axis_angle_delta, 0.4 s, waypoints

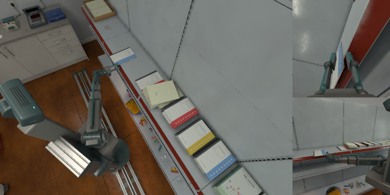R 720 308 17, 90 -44 -2, -17 -31 -93, 29. Base. Camera 93 -460 1115, 39 25 -89, 55 -83 1

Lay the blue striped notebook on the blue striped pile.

position: 1.6 3.9 -1.4; rotation: 0.90 -0.43 0.00 21.0
base: 0.0 0.0 0.0
